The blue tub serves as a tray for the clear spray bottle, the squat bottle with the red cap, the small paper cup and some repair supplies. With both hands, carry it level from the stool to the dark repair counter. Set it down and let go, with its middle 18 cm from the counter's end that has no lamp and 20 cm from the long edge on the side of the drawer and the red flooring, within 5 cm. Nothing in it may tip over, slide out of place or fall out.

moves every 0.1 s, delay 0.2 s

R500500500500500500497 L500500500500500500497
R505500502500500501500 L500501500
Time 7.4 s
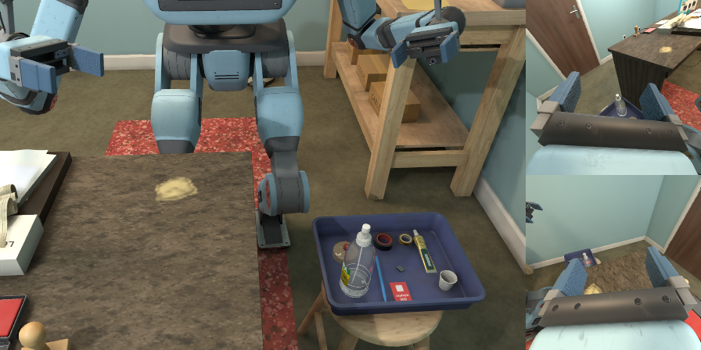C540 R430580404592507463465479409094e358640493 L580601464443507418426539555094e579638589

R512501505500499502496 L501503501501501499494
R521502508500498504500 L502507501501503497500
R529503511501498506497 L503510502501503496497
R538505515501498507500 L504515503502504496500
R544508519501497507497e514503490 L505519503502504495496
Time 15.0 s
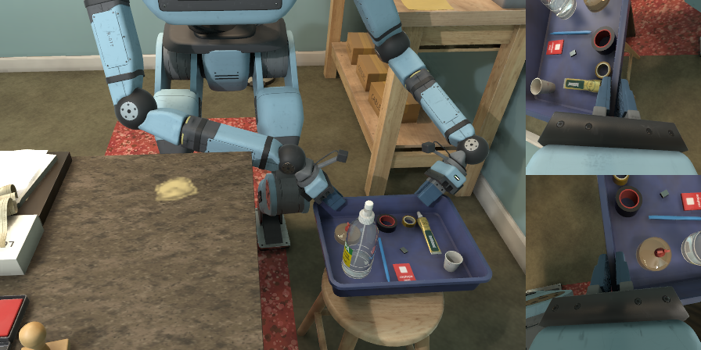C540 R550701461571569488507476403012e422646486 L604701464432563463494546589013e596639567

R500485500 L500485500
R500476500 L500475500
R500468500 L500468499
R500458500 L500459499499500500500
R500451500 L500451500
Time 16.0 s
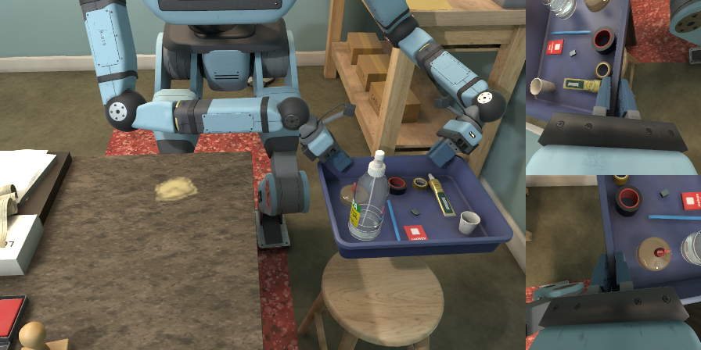C540 R550663461571570488507476403012e419642478 L604663464431563463494546589013e605630576

R492450497 L492450498
R484452496 L485452495
R477455494 L477456493
R468462492 L469463491
R461471490 L462471490
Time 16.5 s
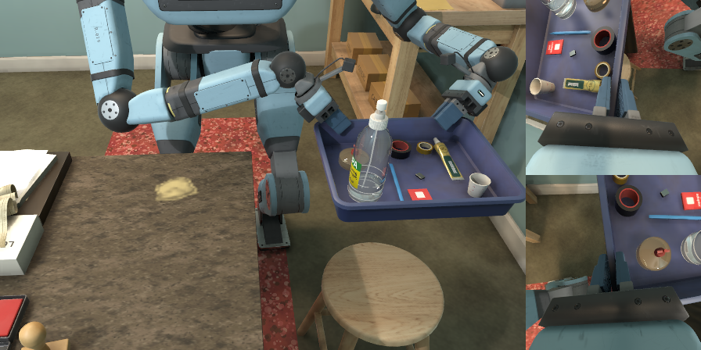C540 R543636459571570488507476403012e416637469 L597636462432563463494546589013e610625576

R456481489 L456481488
R452488488 L453489487
R451493488 L452495487
R451497488 L452498487e492514479
R451499488 L451500487
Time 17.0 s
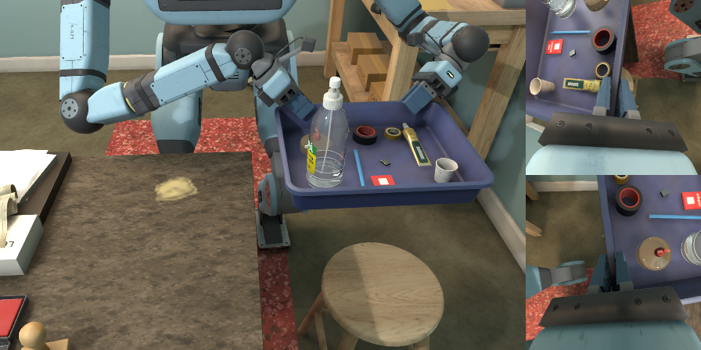C540 R519627452571569488507477403012e394634465 L572627455432563463494546589013e612628568

R450499488 L451500487
R450499488e450493512 L451499487
R451499488e451491514 L451499487
R451499488e450486514 L451499487
R450499487e450482515 L450499487
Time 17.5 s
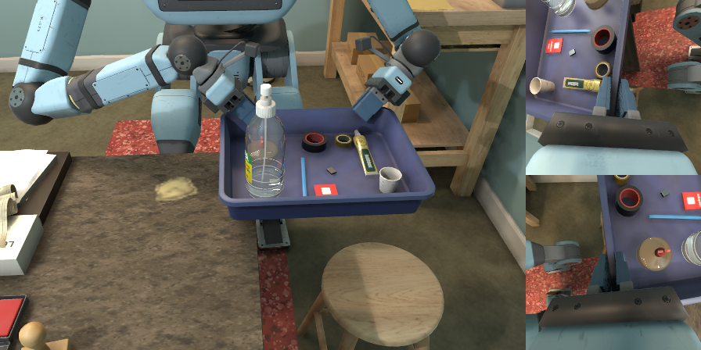C540 R494627446571569488507477403012e372631467 L548627449433564462494546589013e608635556

R450499487e451480517 L450499487
R450499488e453478519 L451499487
R450499488499501500500e454476521 L451499487
R450500488e456473522 L450499487
R449500487 L450499487
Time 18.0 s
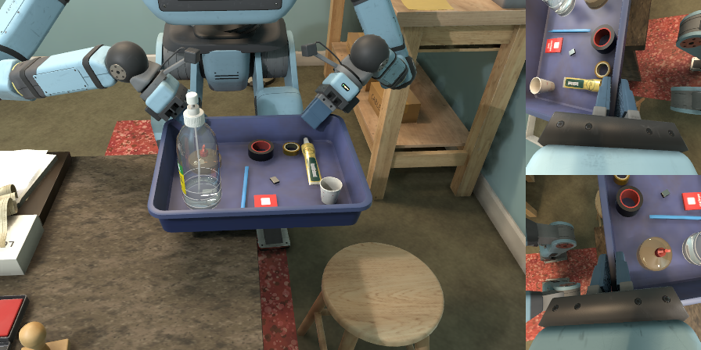C540 R466627438572569489507477403012e344621475 L520627441433564462494546589012e595645537

R450500487 L451499487
R453500488 L454499488
R457501489 L457500489
R462503490 L462502490
R467506491 L468504491
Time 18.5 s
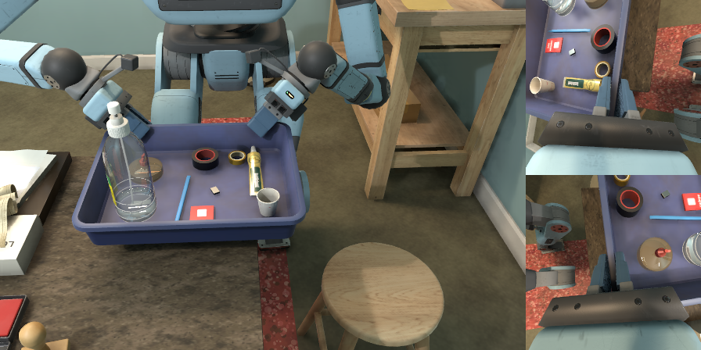C540 R437627430572568489507477403012e320603489 L491627433433564462494546589012e571652519

R474509493 L474508493499501502500
R480512495 L481511495
R488514497 L489512498
R494515499 L495513500
R498513499 L498511500
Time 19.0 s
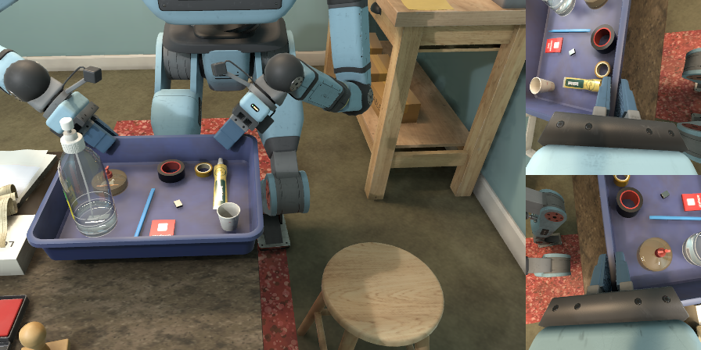C540 R425633427572568488506477403012e314598496 L479633429433564463494546589012e561654516

R499511500 L500509500
R500511500 L500509500
R499510500 L500508500
R499506500 L500504500
hold
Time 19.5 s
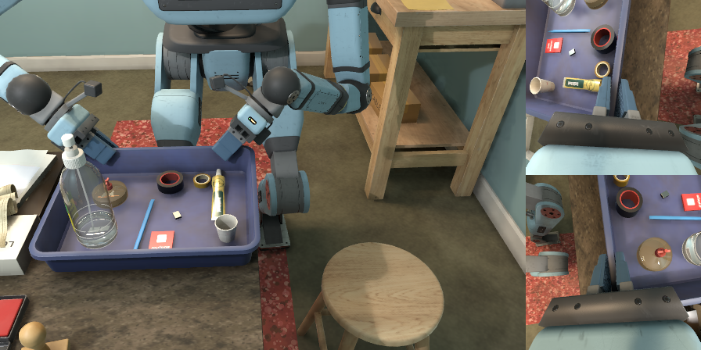C540 R424638427572568488506477403012e315599497 L478638429433564463495546589013e561654519

hold
R500503500500500501515 L500502500500501502515
R500502500500500501523 L500501500500501502522
R500501500
L500500500
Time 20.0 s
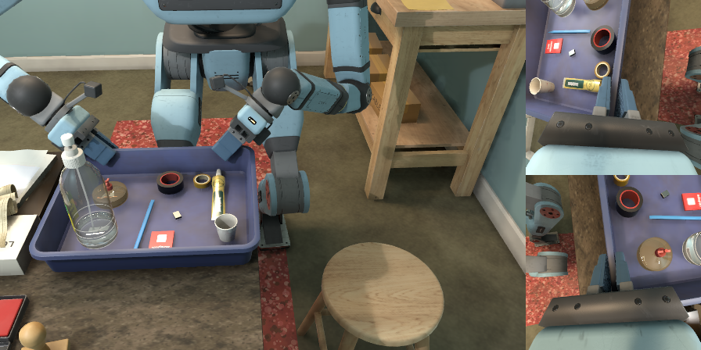C540 R424638427572568488506476403013e315600497 L478638429432563463495547588023e562654519

R501499500499500501500
R500498500 L500499500
R500492502 L500493504
R499484504 L500485508
R497477508 L502478513
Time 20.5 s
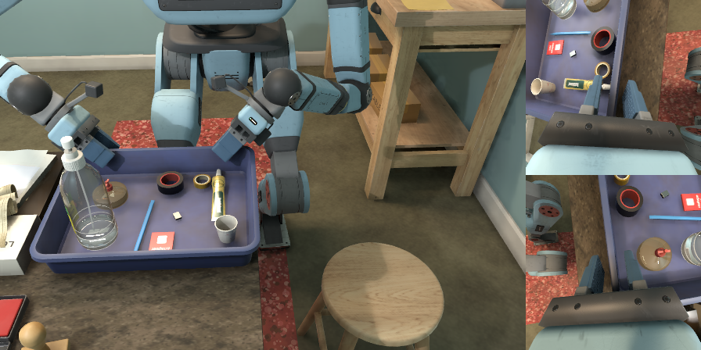C540 R424637427572569487506476403035e314599497 L478637430431562463495547588034e562654520

R495472511500500500508 L504474517500500500508
R492469514 L507471521
R489468516500500500509 L510468523500500500516
R485469518 L512469524
R483472519500500500508 L514471524500500500508e508499498
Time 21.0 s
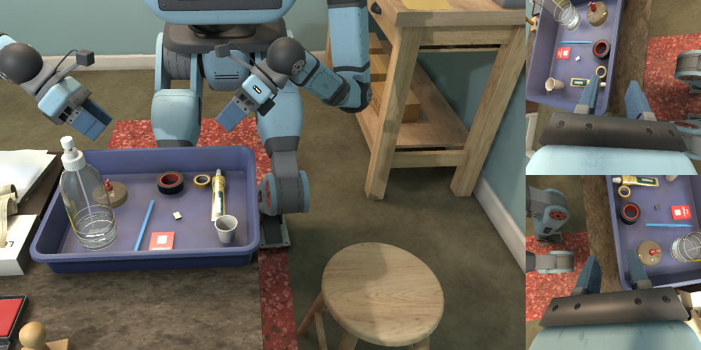C540 R420622434571569487506476403050e308588501 L481622440431562462494547588050e562654520

R484477518 L515475522
R486482515501499499508 L514480519500500500507
R489487511 L510486514
R492492508500500500500 L506492509
R496497504 L503496504
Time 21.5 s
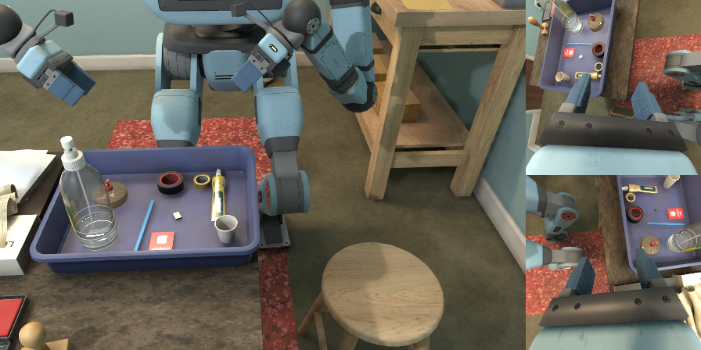C540 R412610443572568488506476403066e301570511 L488609452431562462494547588065e566654520

R499499501
hold
hold
hold
hold
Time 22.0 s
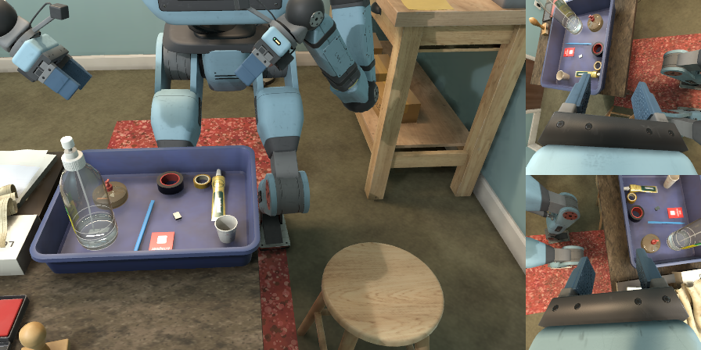C540 R411609443572569487506476403066e300568512 L489608453431562462494547588065e566654520

hold
hold
hold
hold
hold
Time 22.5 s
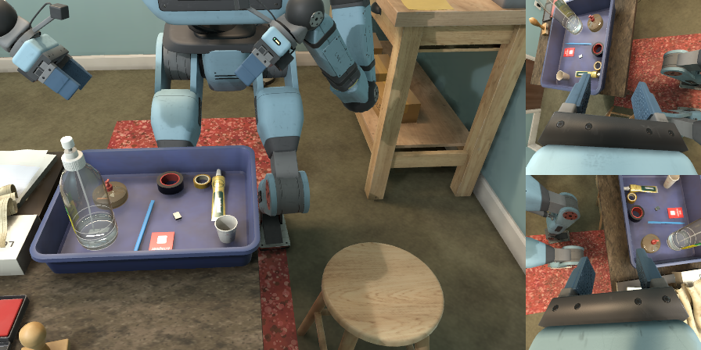C540 R411609443572569487506476403066e300568512 L489608453431562462494547588065e566654520

done
